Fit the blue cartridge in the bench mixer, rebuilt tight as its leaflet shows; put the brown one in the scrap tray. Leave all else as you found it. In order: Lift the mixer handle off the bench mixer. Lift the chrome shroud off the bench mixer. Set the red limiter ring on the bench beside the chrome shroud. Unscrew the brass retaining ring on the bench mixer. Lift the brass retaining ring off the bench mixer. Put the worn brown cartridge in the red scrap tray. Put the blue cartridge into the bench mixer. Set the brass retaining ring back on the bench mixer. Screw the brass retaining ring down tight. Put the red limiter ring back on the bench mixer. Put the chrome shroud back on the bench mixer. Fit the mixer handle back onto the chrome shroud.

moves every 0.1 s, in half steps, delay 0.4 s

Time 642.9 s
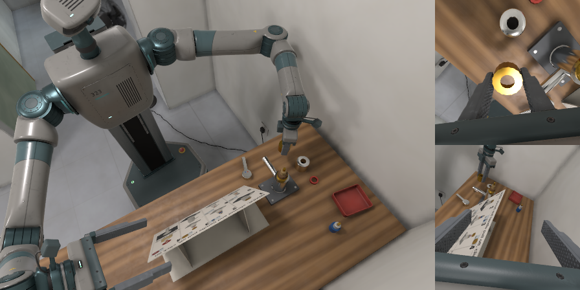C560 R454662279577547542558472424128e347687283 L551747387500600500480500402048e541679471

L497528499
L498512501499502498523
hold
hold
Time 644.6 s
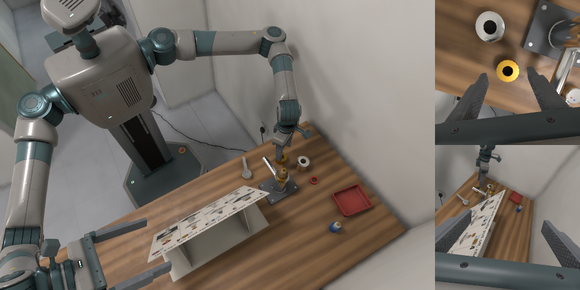C560 R454662279577547542559472424128e347687283 L552751386507600494443499418068e540681475

L483410408475512470500
L476436390475512472500
L472462382477510475500
L472478385481510478500
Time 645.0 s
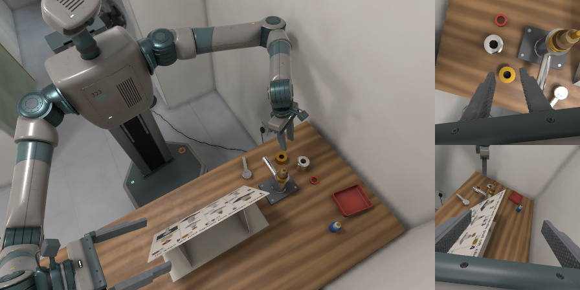C560 R453662279577547542559472424128e347687283 L552729382522596482438499422044e540674479

L477490405485506483500
L482494431489504487500
L488496461492502493500
hold
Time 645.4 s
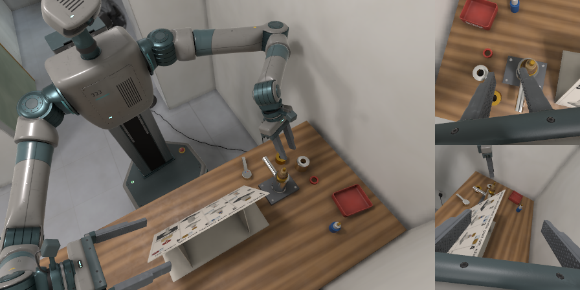C560 R454662279577547542558472424128e347687283 L549719364535588468433500426044e542672470

L496498497
hold
hold
hold
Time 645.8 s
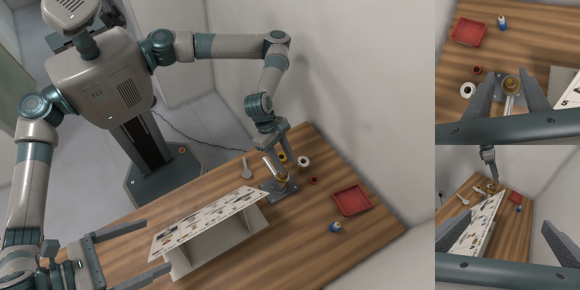C560 R453662279577547542558472424128e347687283 L546718352540583462431500428044e542674459

L498516501
L498534501
L499554503
L499558503
L499554503e497518499
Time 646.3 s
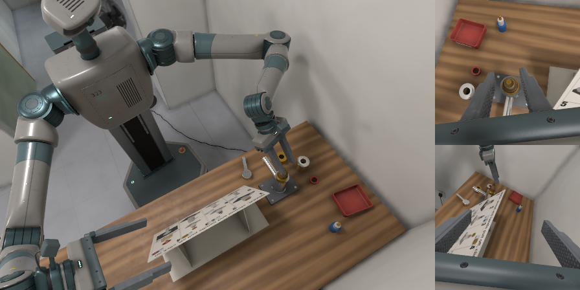C560 R453662279577547542558472424128e347687283 L546718352540583461431500428044e542675459

L498540501
L496524502
hold
hold
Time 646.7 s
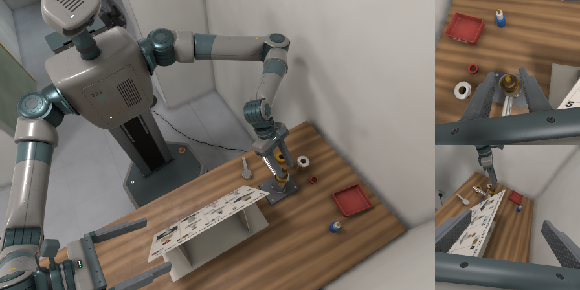C560 R453662279577547542558472424128e347687283 L546727352540583461431500428044e542678460

hold
L498498501500502500460
L498498501500502500460
L499498503500500500465
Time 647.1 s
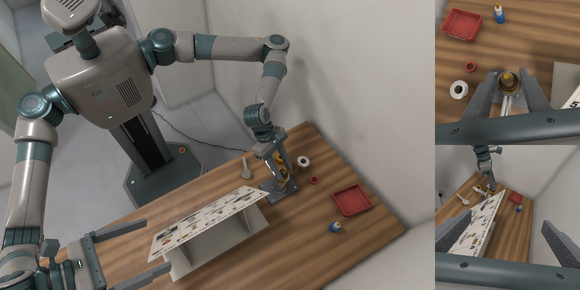C560 R453662279577547542558472424128e347687283 L546731352540583461431500428044e541680460

hold
hold
hold
L498476501
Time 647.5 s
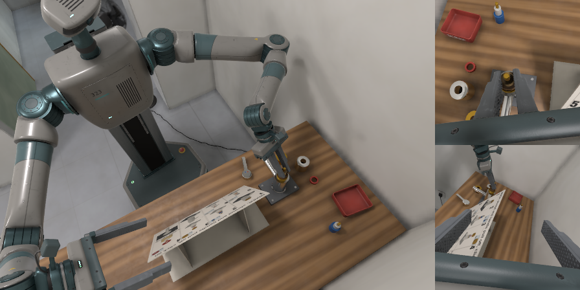C560 R453662279577547542558472424128e347687283 L546732352540583461430500428020e541680461

L498456501
L500432500
L506428499
L540440492500496500500
L580460482500494500500
